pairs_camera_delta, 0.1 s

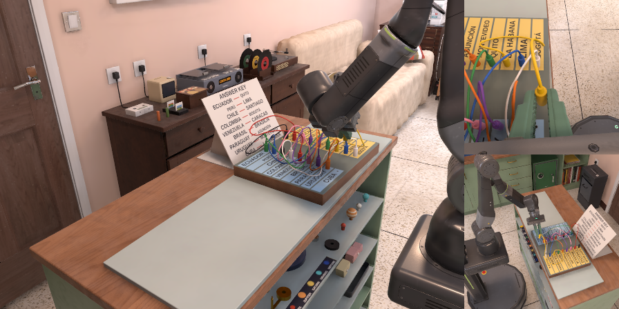R 300 -55 1040, 50 38 78, 81 13 -57, 12. Base. Camera 562, -4 -90 -43

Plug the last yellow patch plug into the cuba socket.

position x=-15 y=+40 z=+8 rotation rx=+2.4 ry=-0.5 rz=+4.5 grip=-12 | base forward=+0 left=+0 turn_left=+0.0
